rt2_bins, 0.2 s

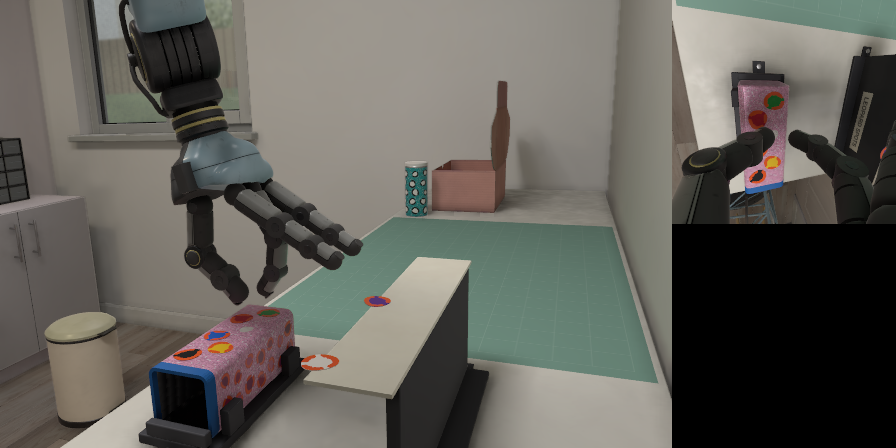R 560 -376 135, -11 -26 -96, -39 -88 28, 15, tips 0 -23 175, 30 123 159, 0 15 177, -30 124 157. Camera -75 -464 341, 98 -2 -22, -3 -100 -4

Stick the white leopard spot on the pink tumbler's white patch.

0 103 124 134 102 140 127 231 128 126 129 128 128 127 128 132 129 128 129 127
